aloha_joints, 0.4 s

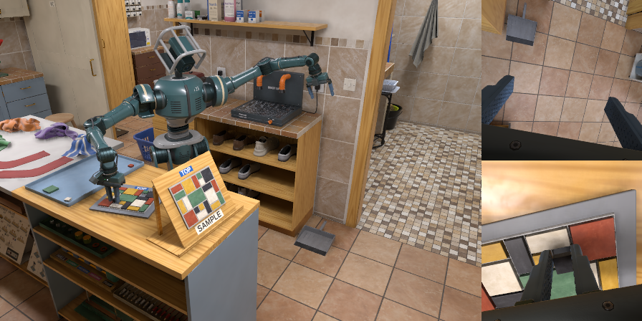R joints 70 62 -70 66 -99 88 45, 504 -499 908, 0 0 -100, -68 -74 0, 23. L joints -23 116 25 57 94 -88 -82, 417 693 1183, 13 34 -93, 85 45 28, 110. Torso joints 406. Base. Camera 1971 -665 1756, -79 43 -44, 48 88 0
[-0.404, 2.025, 0.436, 0.991, 1.648, -1.536, -1.424, 1.00, 1.218, 1.085, -1.230, 1.158, -1.728, 1.530, 0.791, 0.21, 0.406, 0.000, 0.000, 0.000]

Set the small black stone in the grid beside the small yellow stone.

[-0.403, 2.025, 0.436, 0.991, 1.648, -1.537, -1.424, 1.00, 1.199, 1.078, -1.234, 1.147, -1.729, 1.505, 0.787, 0.17, 0.406, 0.000, 0.000, 0.000]
